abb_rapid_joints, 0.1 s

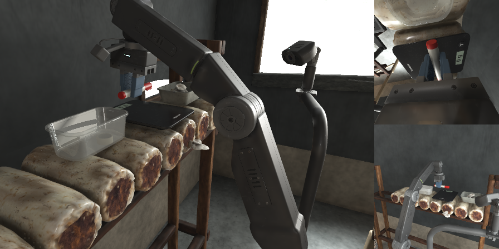R joints 6 19 43 1 111 82, 414 -86 196, 13 0 -99, 99 5 13, 17. Camera 33 425 342, 38 -86 -35, -91 -42 3
MoveAbsJ [5.5,18.5,43.3,1.0,110.9,82.1], vmax, fine, tool0;
g_MoveTo 16.8;

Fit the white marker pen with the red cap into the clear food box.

MoveAbsJ [-1.7,17.0,45.0,0.2,110.7,88.9], vmax, fine, tool0;
g_MoveTo 13.5;
